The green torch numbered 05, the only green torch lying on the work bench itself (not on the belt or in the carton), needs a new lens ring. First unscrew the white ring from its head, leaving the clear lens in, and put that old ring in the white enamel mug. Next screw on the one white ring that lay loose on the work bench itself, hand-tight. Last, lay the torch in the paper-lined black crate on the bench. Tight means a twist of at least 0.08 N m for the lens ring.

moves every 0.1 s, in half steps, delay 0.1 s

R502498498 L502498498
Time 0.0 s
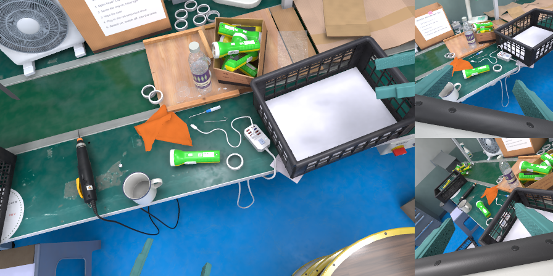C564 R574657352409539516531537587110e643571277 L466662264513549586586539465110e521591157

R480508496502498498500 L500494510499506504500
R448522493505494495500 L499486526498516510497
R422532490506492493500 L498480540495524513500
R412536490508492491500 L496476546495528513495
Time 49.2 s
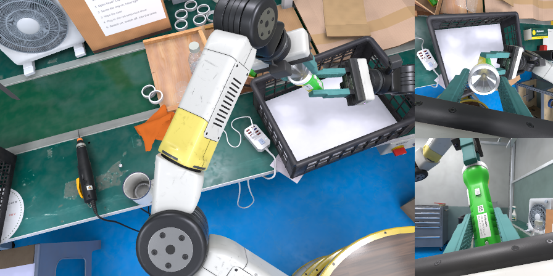C564 R542673362404475487493475597038e653628327 L534651356543587525590459488054e472628265

hold
R500496498498498500500
L502498498505512503500
L502500498509520506500
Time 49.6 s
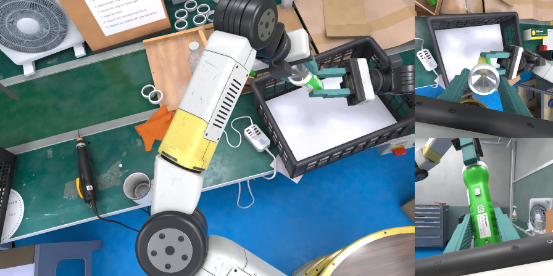C564 R542673362404475487493475597038e653628327 L534651356543586526590460484054e472628265

L502500498507516504500
hold
hold
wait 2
L500500498502504502521
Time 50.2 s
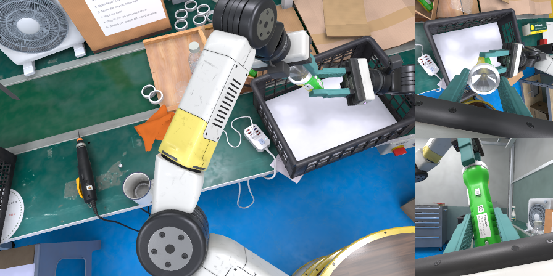C564 R542673362404475487494475597038e653628327 L534651356543587525590462478054e472629265

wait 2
R501498496
hold
L503498497502502500500
hold
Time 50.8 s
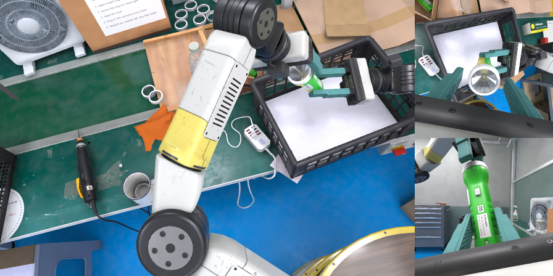C564 R542673362404475486492476597038e652628327 L534652356543587525590462477075e472629265

hold
R502498498502502500500
hold
R500498498
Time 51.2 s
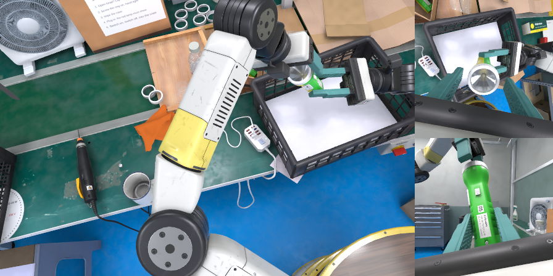C564 R542673362404475487493475597038e653628327 L534651356543586525589462476075e472629265

L495486495
L482464488
L468450479501494496504
L454448474500484490500
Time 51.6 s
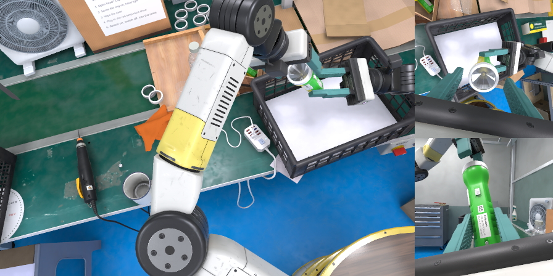C564 R542673362404475486493475597038e653628327 L531646355544586526589462477075e472626262

R504508499499500494500 L450462475499476484509
R512526502499498484500 L454480478498472481500
R516540503499496475500 L456492478498472481511
R519550506500496469500 L457494481498472479500
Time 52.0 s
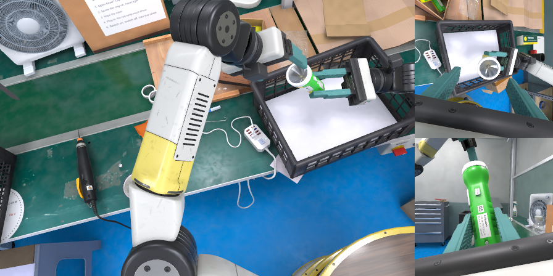C564 R544677363403483486490476597038e652625326 L520640350548581534587451494089e466627251

R523554507501496465500 L455494480498472479505e477528456
R525554505500498463500 L455492480498472481500e479526455
R523554505499498465500 L457494481498470481504
R525554505501496465500 L457494481498472481500
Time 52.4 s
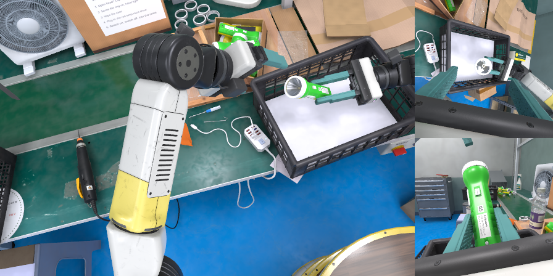C564 R549689364402509483482481596038e648619324 L509639346552574544577438513098e461632239

R525554507501496465500 L455494482498472481505
R525554505499496465500 L455494482500470480500
R527554506499496465500 L457492481500472482505
R527556508501496465500 L457492481498474481500
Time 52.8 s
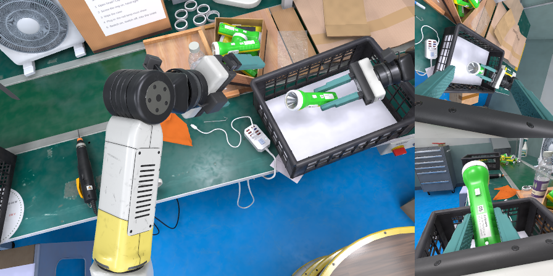C564 R554702366408534480474487596038e642615323 L499638342551566555561427530108e458636227

R527558506501496465500 L464494484499476484500
R529560506499496465500 L470496487499480487500
R529568506499498465500 L480496490500488492500
R527580506501498465500
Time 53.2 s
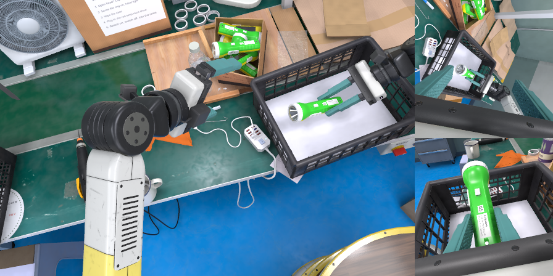C564 R560716368421557477469495595038e633615324 L490637339549561562547421540108e458638219

R523582505501496474500 L500498498500498500500
R514574503501498486500
R506562499 L504498499
R502546498
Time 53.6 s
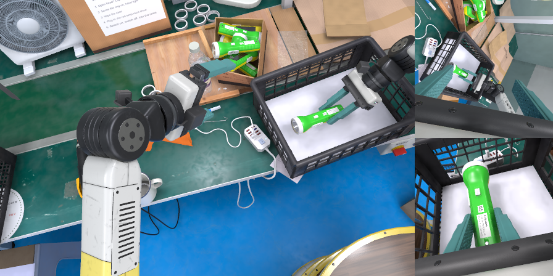C564 R564733369432569476466500594038e628623328 L490637339548561563546421541108e458637219

R502534498
R502526498500500500500
R500518498
hold
